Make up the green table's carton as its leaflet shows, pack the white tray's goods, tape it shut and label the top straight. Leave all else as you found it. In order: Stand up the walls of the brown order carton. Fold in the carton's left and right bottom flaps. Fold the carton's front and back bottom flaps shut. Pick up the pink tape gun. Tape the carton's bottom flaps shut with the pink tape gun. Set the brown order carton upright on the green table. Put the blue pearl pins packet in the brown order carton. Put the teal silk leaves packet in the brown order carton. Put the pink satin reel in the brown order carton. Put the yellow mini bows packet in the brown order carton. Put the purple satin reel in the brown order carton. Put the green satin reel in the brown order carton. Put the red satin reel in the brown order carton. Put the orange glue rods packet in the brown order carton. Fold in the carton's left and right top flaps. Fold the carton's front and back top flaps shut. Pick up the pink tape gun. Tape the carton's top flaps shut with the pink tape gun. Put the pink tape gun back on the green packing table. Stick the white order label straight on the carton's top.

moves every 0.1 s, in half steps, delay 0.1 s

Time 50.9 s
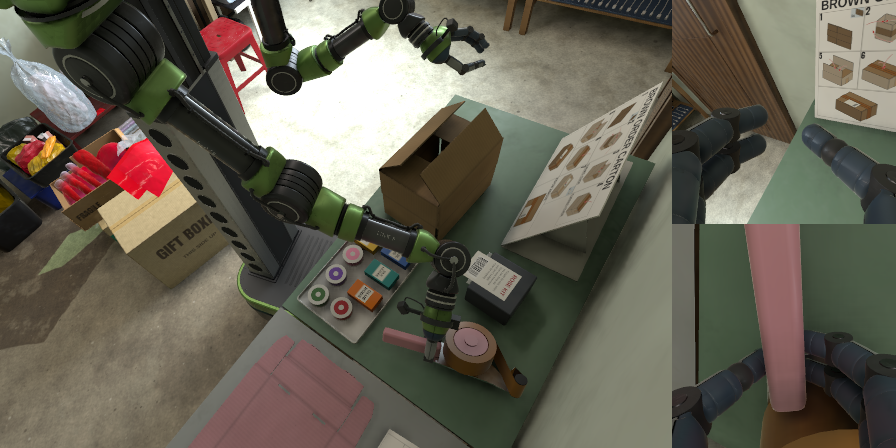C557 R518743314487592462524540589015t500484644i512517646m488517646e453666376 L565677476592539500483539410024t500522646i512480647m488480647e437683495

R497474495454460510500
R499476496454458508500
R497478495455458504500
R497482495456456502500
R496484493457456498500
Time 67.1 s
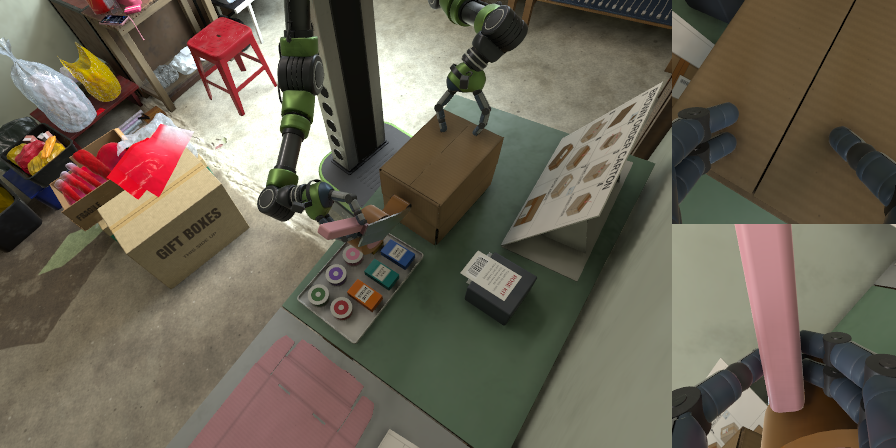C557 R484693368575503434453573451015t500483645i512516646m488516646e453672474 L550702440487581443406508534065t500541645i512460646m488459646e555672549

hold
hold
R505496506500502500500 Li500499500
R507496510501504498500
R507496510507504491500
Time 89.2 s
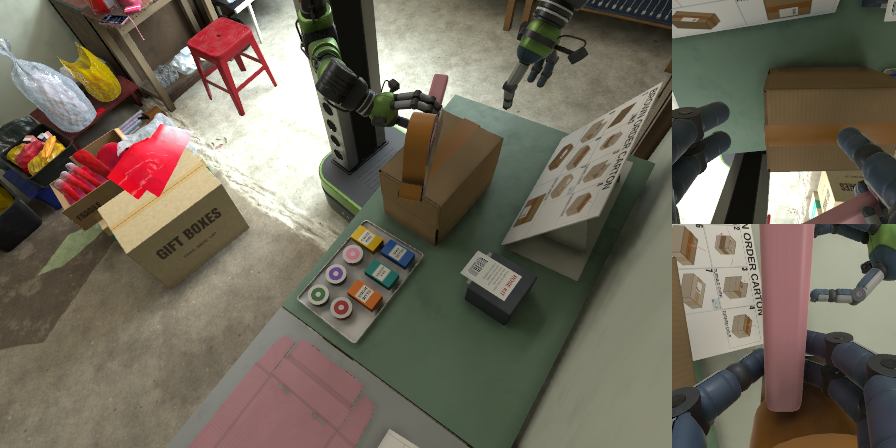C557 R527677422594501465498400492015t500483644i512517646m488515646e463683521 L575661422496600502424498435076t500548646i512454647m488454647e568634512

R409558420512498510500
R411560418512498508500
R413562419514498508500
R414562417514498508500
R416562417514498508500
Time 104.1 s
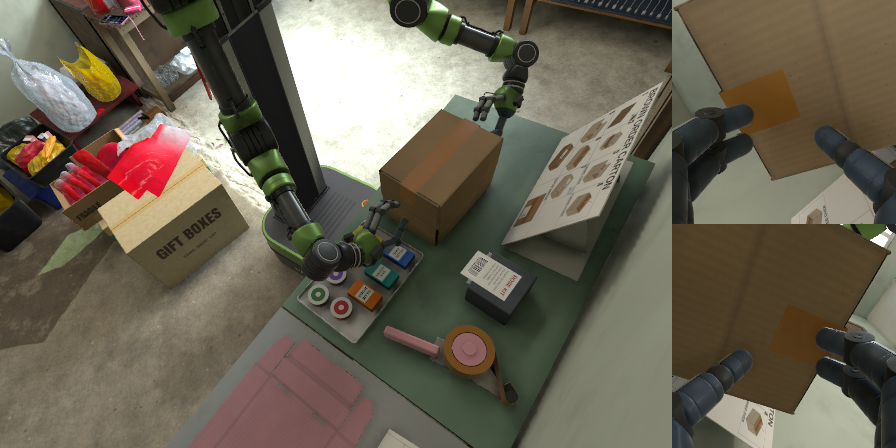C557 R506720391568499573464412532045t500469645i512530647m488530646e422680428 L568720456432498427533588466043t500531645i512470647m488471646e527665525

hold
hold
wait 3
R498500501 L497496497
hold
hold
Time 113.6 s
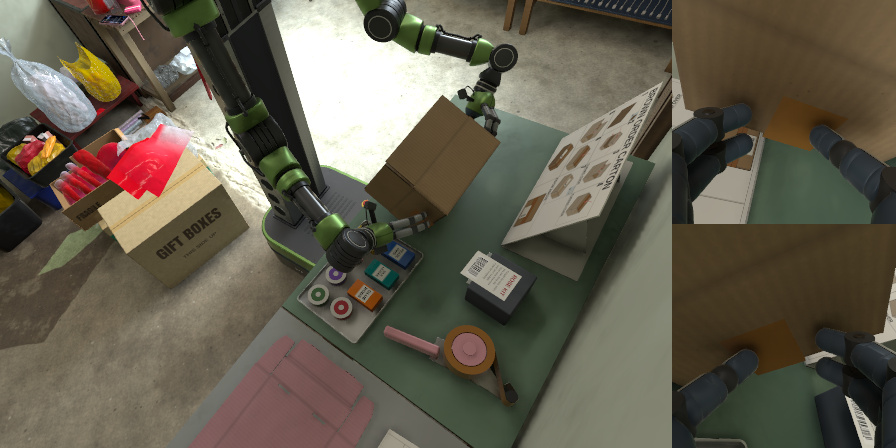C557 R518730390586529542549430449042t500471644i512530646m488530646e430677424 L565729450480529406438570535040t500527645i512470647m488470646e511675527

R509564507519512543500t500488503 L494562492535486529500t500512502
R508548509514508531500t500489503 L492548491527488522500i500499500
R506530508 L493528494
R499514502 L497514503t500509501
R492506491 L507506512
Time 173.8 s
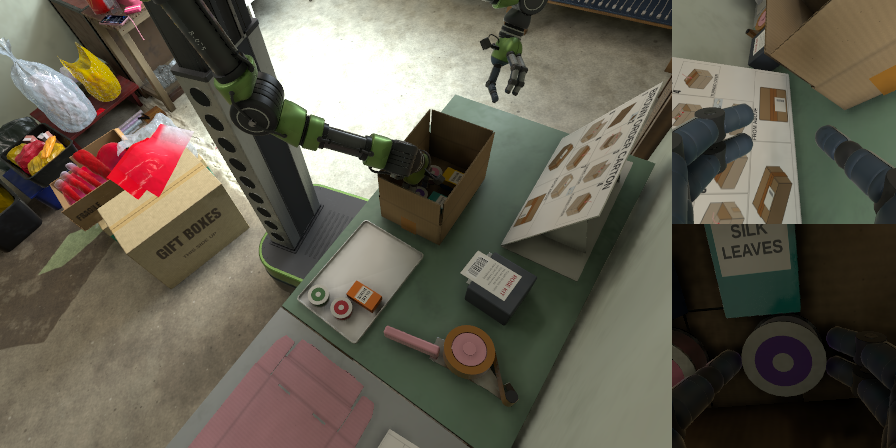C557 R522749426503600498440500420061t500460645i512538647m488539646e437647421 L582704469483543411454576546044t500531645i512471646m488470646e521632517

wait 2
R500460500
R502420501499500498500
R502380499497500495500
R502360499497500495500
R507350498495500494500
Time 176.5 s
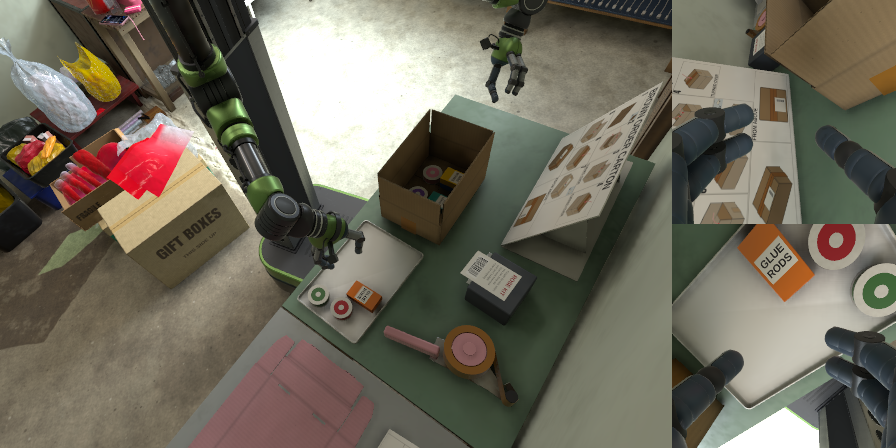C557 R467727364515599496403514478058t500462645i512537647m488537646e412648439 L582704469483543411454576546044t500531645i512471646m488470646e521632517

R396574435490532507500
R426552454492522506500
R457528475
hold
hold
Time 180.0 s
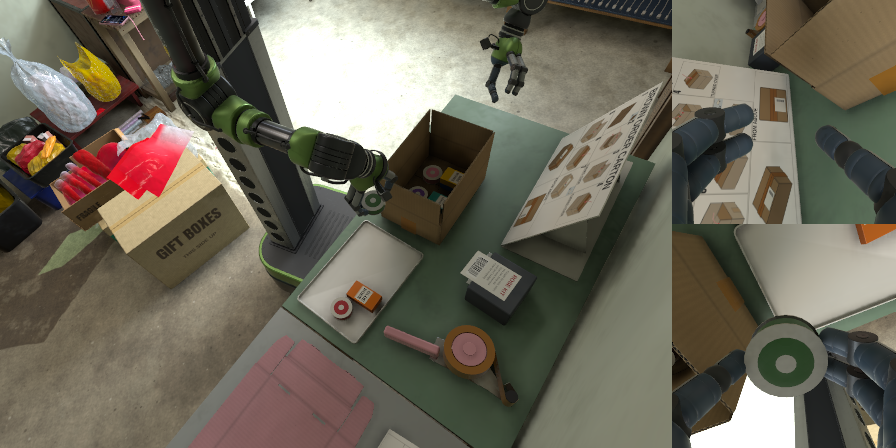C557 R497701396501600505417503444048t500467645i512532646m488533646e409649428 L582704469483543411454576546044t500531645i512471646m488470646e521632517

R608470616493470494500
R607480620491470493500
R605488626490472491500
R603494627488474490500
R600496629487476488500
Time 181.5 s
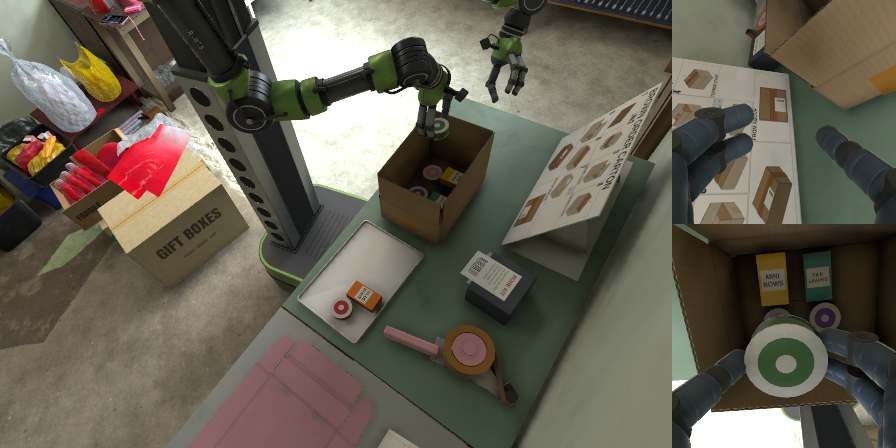C557 R536698439511599492440500420048t500467645i512532646m488533646e433648424 L582704469483543411454576546044t500531645i512471646m488470646e521632517

R496624513505500506500
R494632515507500506500
R494634515507500506500
R494632513507500506500
R495624511505500506500
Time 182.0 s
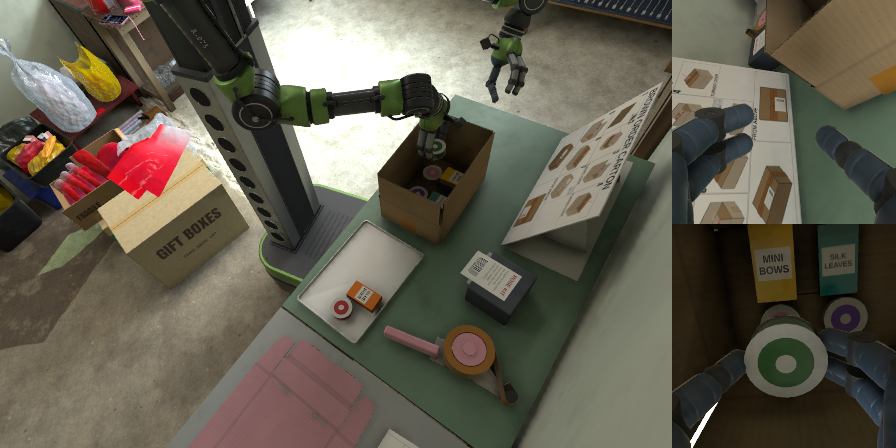C557 R535724442505600496440500420048t500467645i512532646m488533646e439647425 L582704469483543411454576546044t500531645i512471646m488470646e521632517

R495608509
R496582507
R495554503502500501500t500505499i500495499m500495499
R496528501t500501500i500499500m500499500
Rt500499500i500502500m500502500
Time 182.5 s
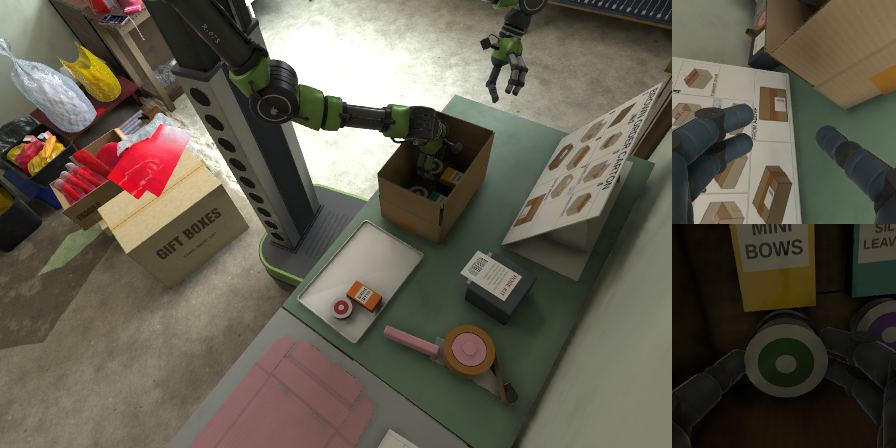C557 R535743443503600498440500420049t500467645i512533646m488533646e448644425 L583704469483543411454576546044t500531645i512471646m488470646e521632517

Rt500497500i500503500m500503500
Rt500496500i500504500m500504500
Rt500495500i500505500m500504500
hold
Ri500502500
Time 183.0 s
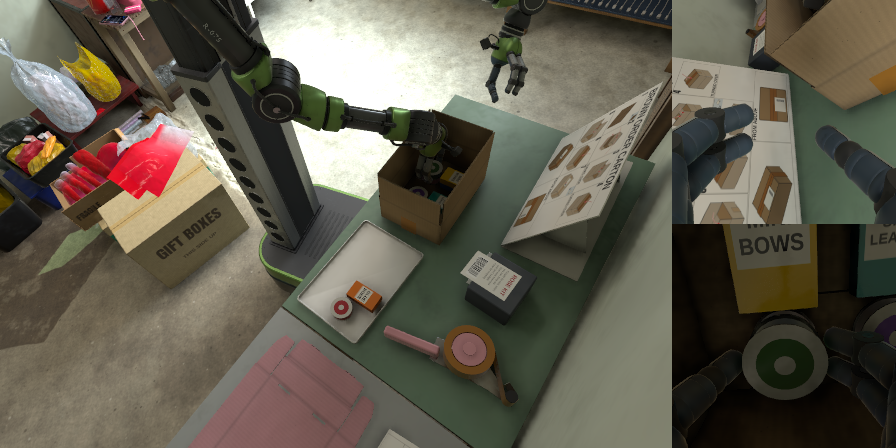C557 R535744443503600498440500420059t500462645i512538646m488538646e448644425 L582704469483543411454576546044t500531645i512471646m488470646e521632517

hold
hold
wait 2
R499466498498500499500
R500430494499500498500
R498394491497500495500
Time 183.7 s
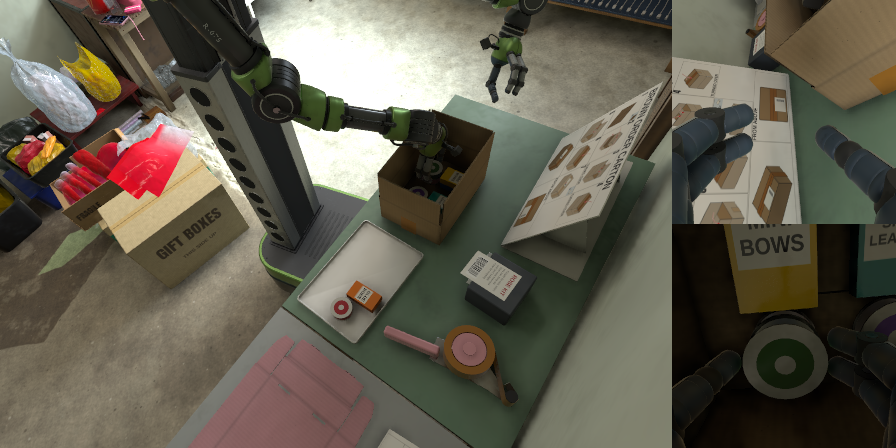C557 R535741443503600498440500420061t500460645i512539646m488538646e445645425 L582705469483543411454576546044t500531645i512471646m488470646e521632517

R496376486495502494500
R496366484494502492500
R497364480494502492500
R499362481494500492500
R497366474491498493500t500497500i500503500m500503500
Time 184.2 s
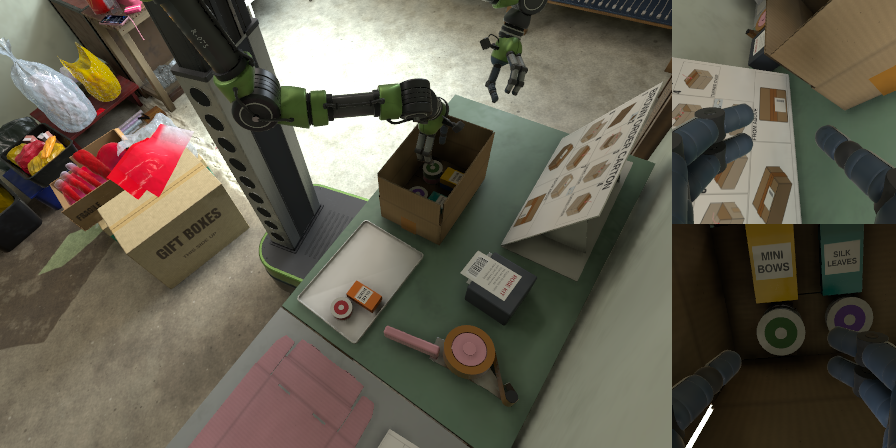C557 R535716440508600495440501420061t500460645i512539646m488538646e434648424 L582704469483543411454576546044t500531645i512471646m488470646e521632517

R476388445489490495500
R453418411484480497500i500503500m500503500
R432450383482470499500
R421472369482464499500
R416488365482462499500
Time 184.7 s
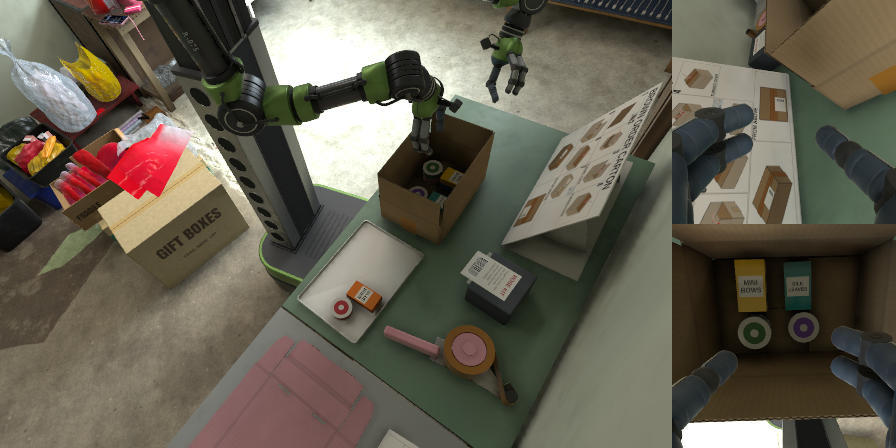C557 R528697426513598487450495414067t500458645i512542646m488541646e424649423 L582704469483543411454576546044t500531645i512471646m488470646e521632517

R412498364484462499500
R412510366485464500500
R409520368487464501500
R410532372490464499500
R409544374492466498500
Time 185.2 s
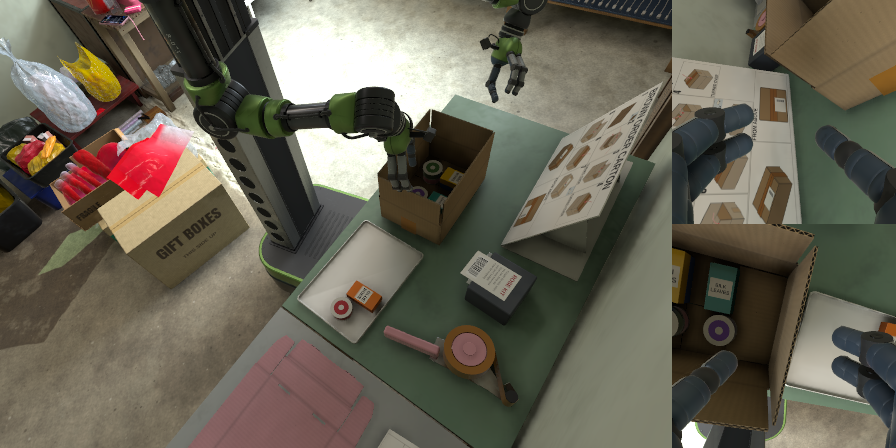C557 R510698398518596481473486405067t500458645i512542646m488542646e415649424 L582704469483543411454576546044t500531645i512471646m488470646e521632517

R413560377496470499500
R414570379501472498500
R419582385504474499500
R419588389509476498500
R418596393511478499500
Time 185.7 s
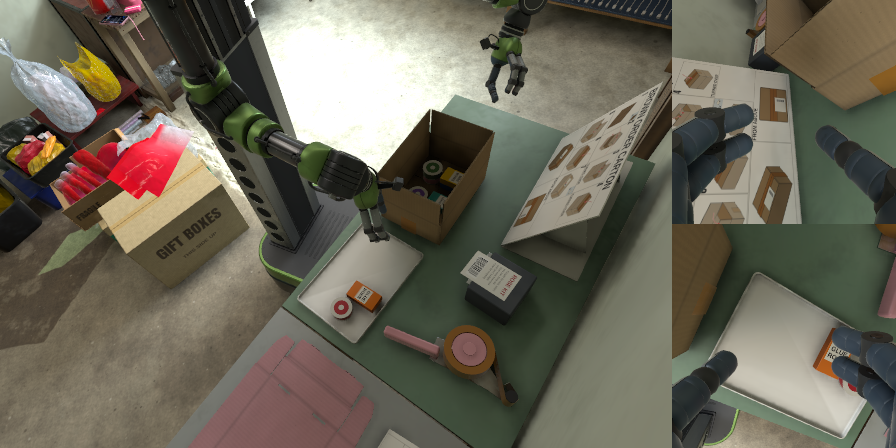C557 R493710374524596485494486401067t500458645i512542646m488542646e417649423 L582704469483543411454576546044t500531645i512471646m488470646e521632517

R417598397513480498500
R414598400515478498500
R409594403515476498500
R406586406514472502500
R410576414512470503500
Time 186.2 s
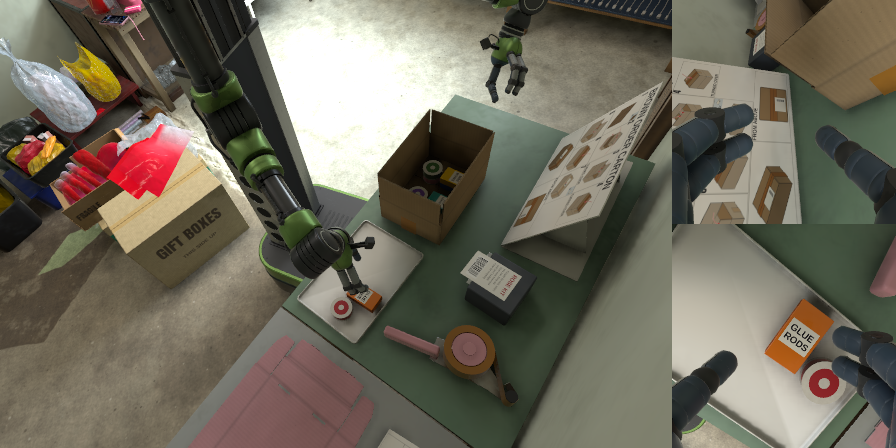C557 R476730353527596499510496401067t500458645i512542646m488542646e425647406 L582704469483543411454576546044t500531645i512471646m488470646e521632517

R436550440507478504500
R463526469
hold
hold
hold
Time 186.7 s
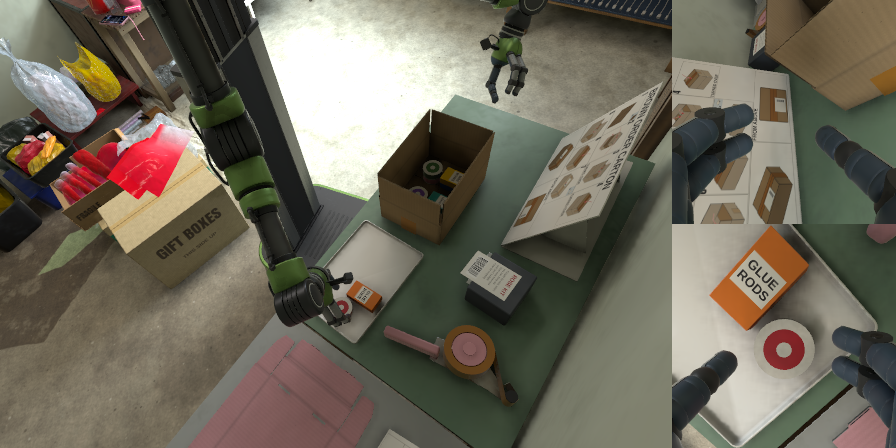C557 R466739344525597506521501402067t500458645i512542646m488542646e428644395 L582704469483543411454576546044t500531645i512471646m488470646e521632517

hold
hold
R498526499
R498550501
R498562501
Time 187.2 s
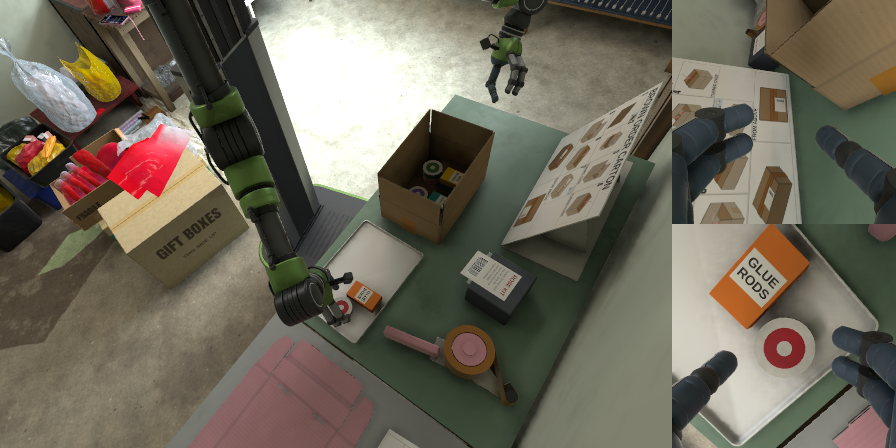C557 R466741344525597506521500402067t500458645i512542646m488542646e429643392 L582704469483543411454576546044t500531645i512471646m488470646e521632517

R498556501t500505500i500496500m500496500
R498536501i500490500m500490500
R498518501t500505500i500495500m500495500
Rt500505500i500495500m500495500
Rt500505500i500496500m500496500
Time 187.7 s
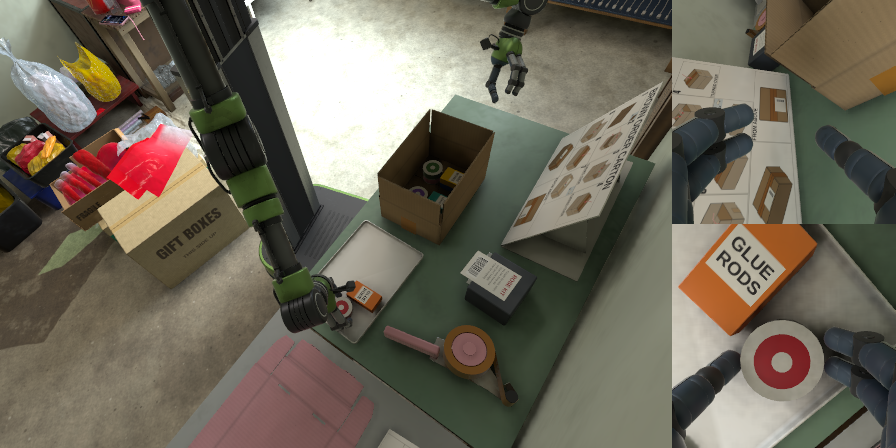C557 R466750344525597506521501402056t500462645i512535647m488535646e432640385 L582704469483543411454576546044t500531645i512471646m488470646e521632517

Rt500503500i500498500m500498500
Rt500514497i500489498m500489498
Rt500525492i500480495m500480495
Rt500528490i500477494m500476494
Rt500523493i500480495m500479495
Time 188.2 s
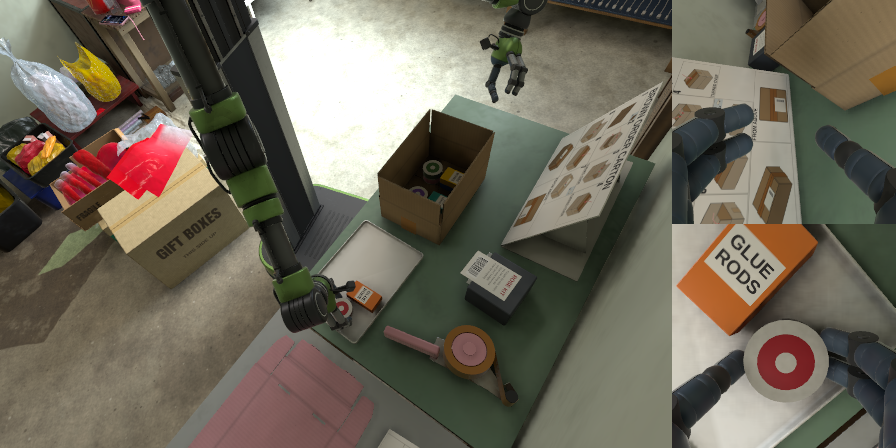C557 R466750344525597506521500402048t500468644i512533646m488533646e432640385 L582704469483543411454576546044t500531645i512471646m488470646e521632517

R498494501t500520495m500481497
R498468501t500518496i500482496m500483497
R503438505498500499500t500516497i500484497
R530416525494506507500t500515497i500485497m500485497
R560408553488512513500t500515497i500487497m500486497
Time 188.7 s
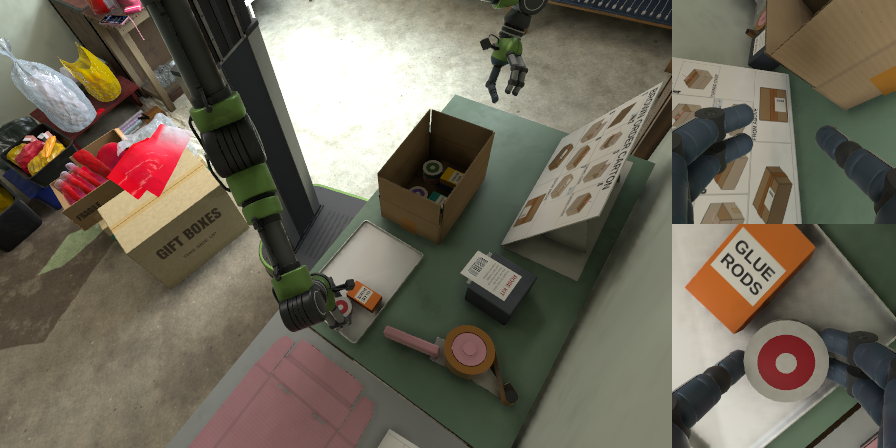C557 R466744344525597505521500402048t500467645i512532646m488533646e429644393 L582704469483543411454576546044t500531645i512471646m488470646e521632517

R586410577481520515500t500514497i500488498m500488498
R594412592478526512500t500513497i500489498
R595414598477530508500t500513498m500489498
R592412599480532503500t500512498
R586408600482534497500i500490498
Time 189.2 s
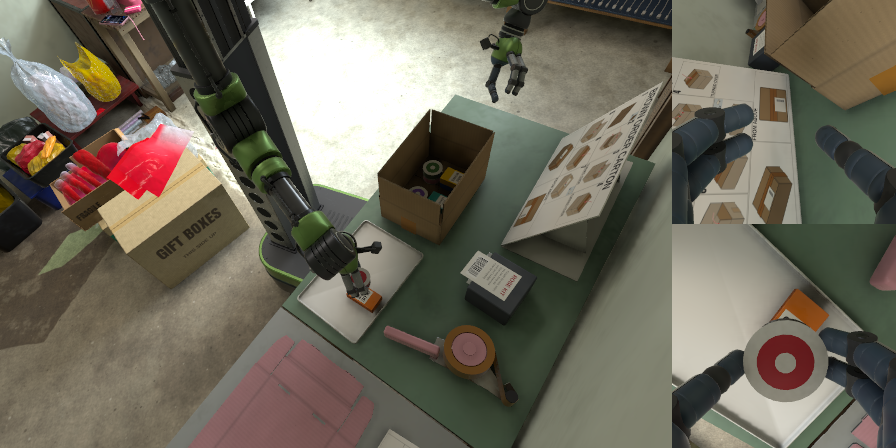C557 R483726359514598489506488401048t500467645i512532646m488533646e424649415 L582704469483543411454576546044t500531645i512471646m488470646e521632517

R581406600486536492500
R579408602489538487500
R580410606492540483500
R579414608498540479500
R581420611503540476500
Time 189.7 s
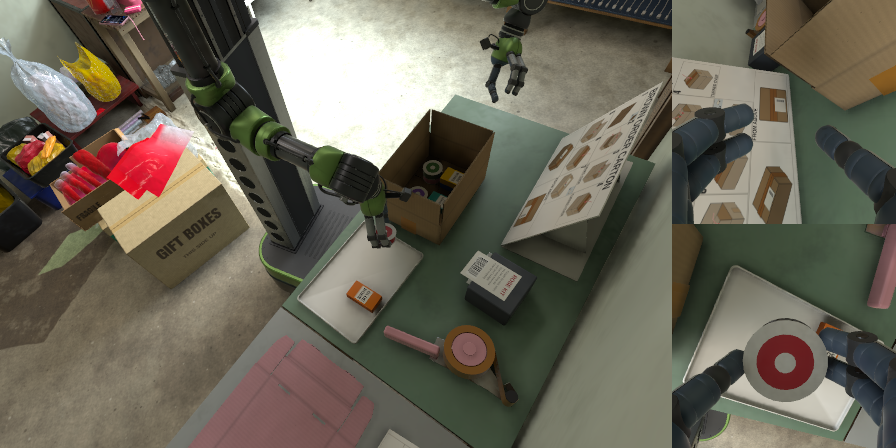C557 R501708378515596475479478405048t500467645i512532646m488533646e416649424 L582704469483543411454576546044t500531645i512471646m488470646e521632517

R584432614508538473500
R585444618512536474500
R587460623515534475500
R588474627517532476500
R590490628516530480500
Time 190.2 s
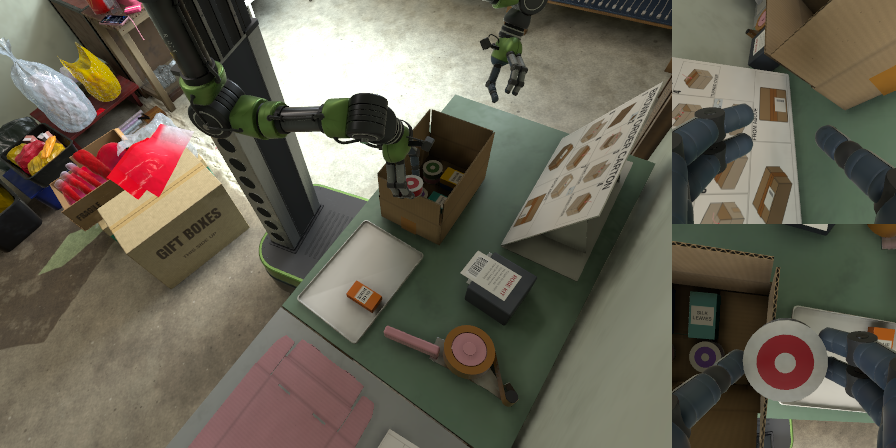C557 R519696402523594474452488413048t500467645i512532646m488533646e415649424 L582704469483543411454576546044t500531645i512471646m488470646e521632517

R585500622515526484500
R561502591512516489500
hold
R511500520
hold
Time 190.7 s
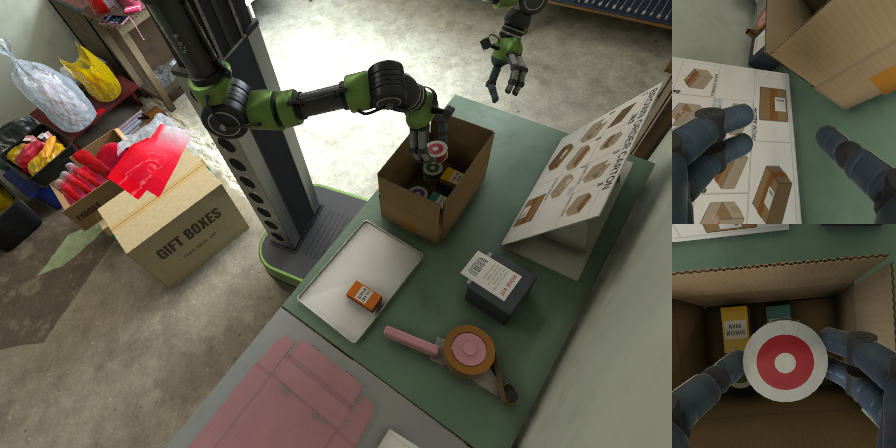C557 R532696420528593478440499420048t500467645i512532646m488533646e420649423 L583705469483543411454576546044t500531645i512471646m488470646e521632517

hold
hold
R501542498504500501500
R502586494505500504500
R500620492507500506500
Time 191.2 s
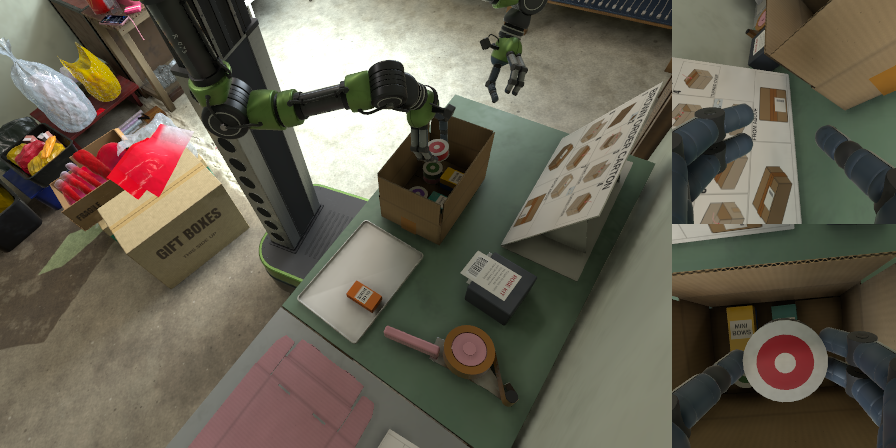C557 R533699420528594479440500420048t500467645i512532646m488533646e421649423 L582704469483543411454576546044t500531645i512471646m488470646e521632517

R500630492504500507500
R500634492504500507500
R500632492505500506500
R498628491505500506500
R498618493505500506500
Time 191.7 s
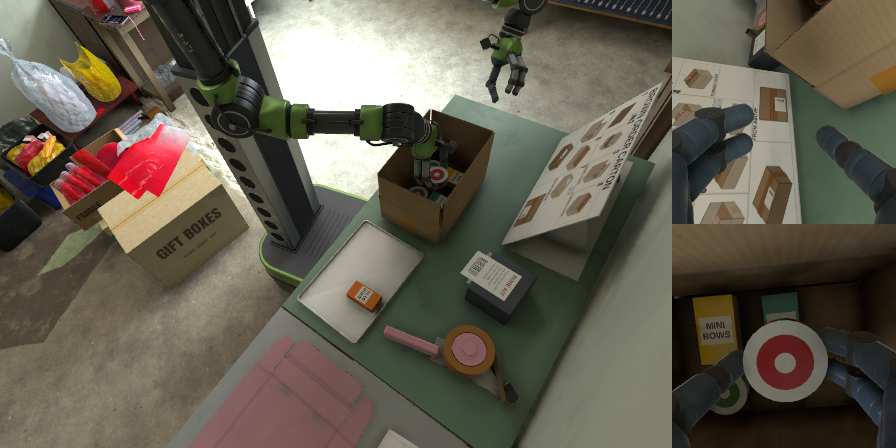C557 R534726419523596483440500420048t500467645i512532646m488533646e428648422 L582704469483543411454576546044t500531645i512471646m488470646e521632517

R497596495
R497570495t500509499i500493499m500492499
R497540497t500503500i500497500m500497500
Rt500499500i500501500m500501500
Rt500498500i500502500m500502500
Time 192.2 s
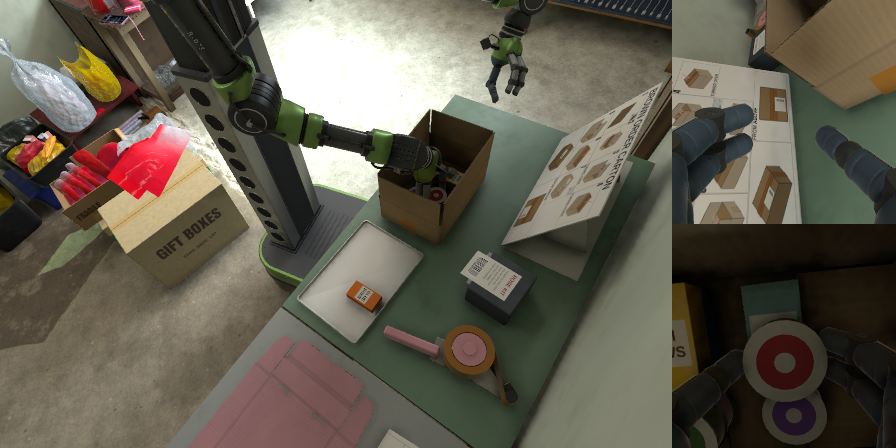C557 R534743418521597484440500420050t500466645i512533647m488533647e436647421 L582704469483543411454576546044t500531645i512471646m488470646e521632517

Rt500497500i500503500m500503500
Rt500496500i500504500m500504500
Rt500496500i500505500m500504500
hold
hold
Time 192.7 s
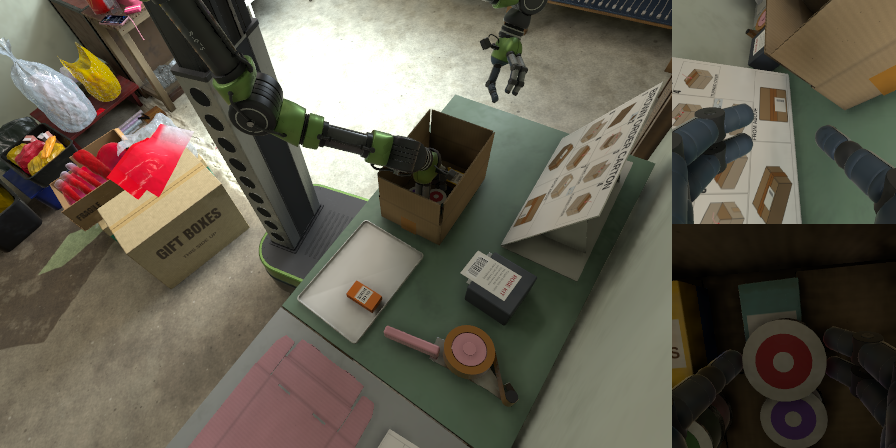C557 R534744418521597484440500420059t500461645i512537647m488538646e436647421 L582704469483543411454576546044t500531645i512471646m488470646e521632517

Rm500501500
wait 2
R498466501
R497430503499500498500
R496396505497500495500
R494378507495500494500
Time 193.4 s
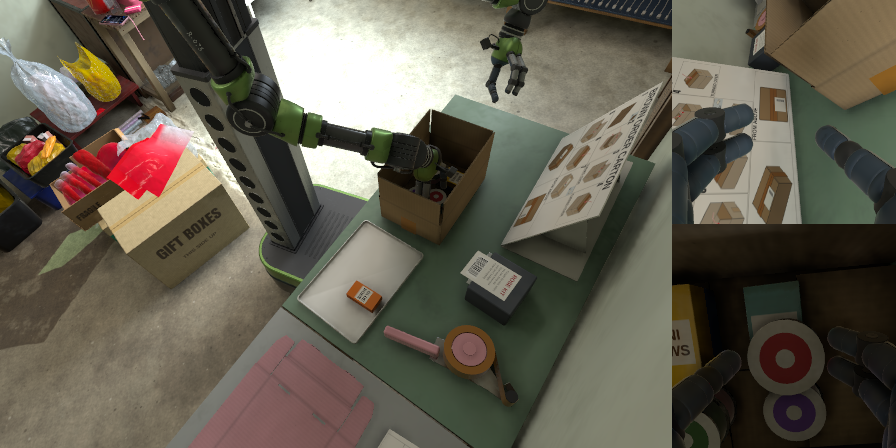C557 R534737418522596484440500420061t500460645i512539647m488538646e431648422 L582705469483543411454576546044t500531645i512471646m488470646e521632517

R494368507494500492500
R493364509494500492500
R493362509494500492500
R491366504494500492500
R469388470498502493500
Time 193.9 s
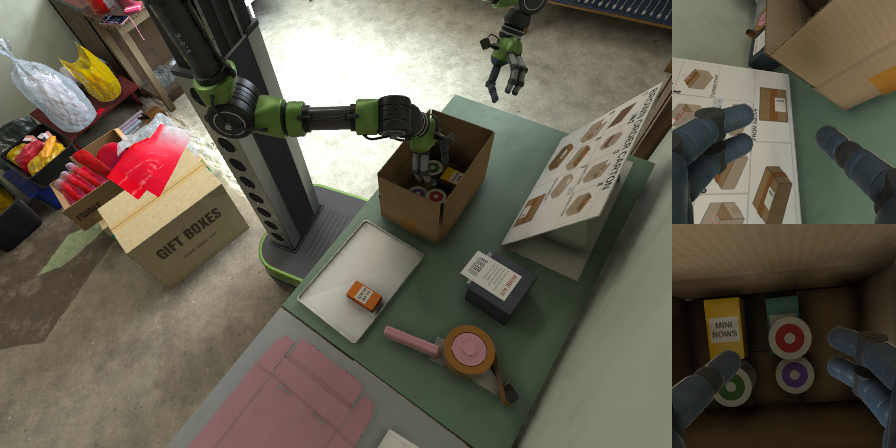C557 R533710420527594480440500420061t500460645i512539647m488538646e421649423 L582704469483543411454576546044t500531645i512471646m488470646e521632517

R443416431504504495500
R421450398506504495500
R409478382507504498500
R404506377504504499500
R406526377
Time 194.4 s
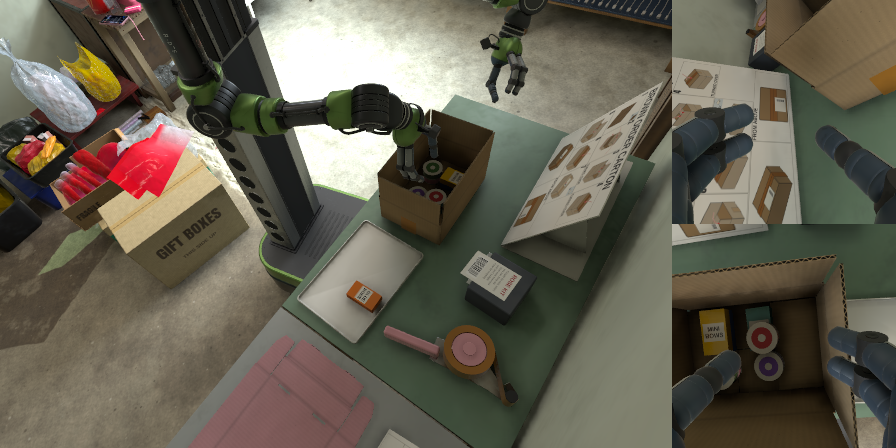C557 R520697404530594482439504421061t500460645i512539647m488538646e409649426 L582704469483543411454576546044t500531645i512471646m488470646e521632517

R411548383501502502500
R416564388500502506500
R418582395501500511500
R419592400501498513500
R419598404502496513500
